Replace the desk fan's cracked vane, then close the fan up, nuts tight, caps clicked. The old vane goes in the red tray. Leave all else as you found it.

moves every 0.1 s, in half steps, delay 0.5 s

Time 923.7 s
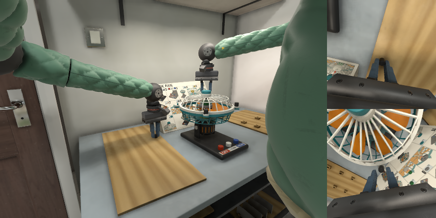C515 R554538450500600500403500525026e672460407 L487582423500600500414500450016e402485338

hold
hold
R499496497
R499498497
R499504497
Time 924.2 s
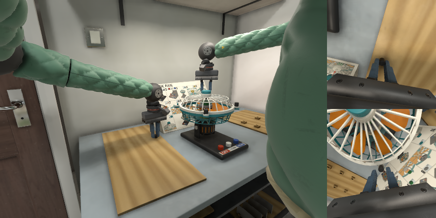C515 R554538450500600500403500525009e672460407 L487582422500600500414500450016e402485338

R499512497
R499516497
R500526496
R500534496
R501542498
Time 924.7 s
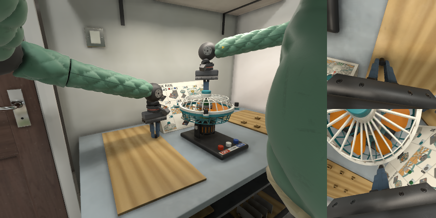C515 R554538450500600500403500525000e672460407 L487582422500600500414500450016e402485338

hold
hold
R502530497
R502518497
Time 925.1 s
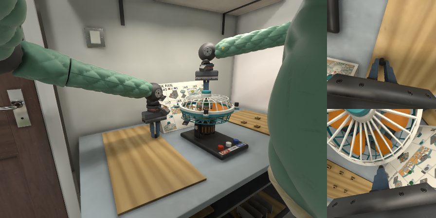C515 R554539449500600501403500526000e672461407 L487582422500600500414500450016e402485338

R502506497
R502496497502500501526
R500494496
hold
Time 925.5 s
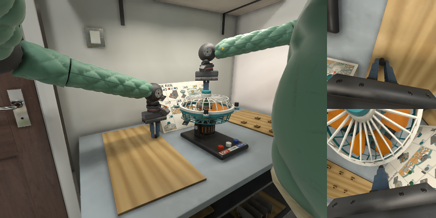C515 R554539450500600500403500525000e671461408 L487582422500600500414500450016e402485338

R500494496
R500496496
R499502497
R499510497
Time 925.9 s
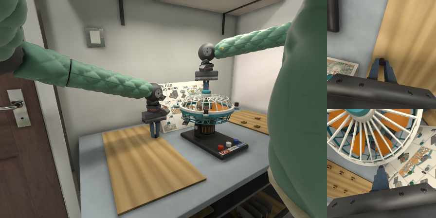C515 R554539450500600500403500525008e672461407 L487582423500600500414500450016e402485338

R499514497
R499514497e479506509
Re482502508
hold
